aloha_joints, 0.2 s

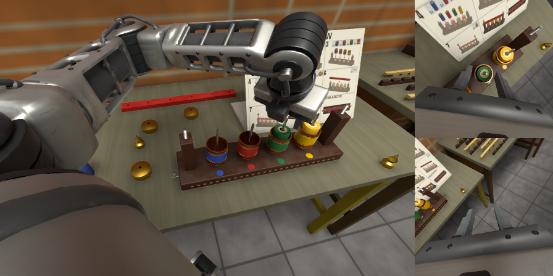R joints 89 93 -62 130 -95 71 32, 414 -339 1017, 70 10 -71, 15 -99 0, 43. L joints 86 38 -78 120 -118 93 77, 461 107 902, 50 -2 -87, -3 -100 0, 51. Torso joints 297. Base. Head 38 47. Camera 103 49 1170, 54 43 -73, 62 -79 0
[1.495, 0.659, -1.370, 2.091, -2.063, 1.627, 1.343, 0.47, 1.559, 1.624, -1.088, 2.275, -1.660, 1.246, 0.553, 0.40, 0.297, 0.000, 0.000, 0.000, 0.668, 0.812]

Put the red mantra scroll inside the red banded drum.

[1.532, 0.778, -1.330, 2.148, -1.987, 1.628, 1.283, 0.47, 1.556, 1.626, -1.090, 2.278, -1.663, 1.242, 0.556, 0.40, 0.298, 0.000, 0.000, 0.000, 0.668, 0.811]
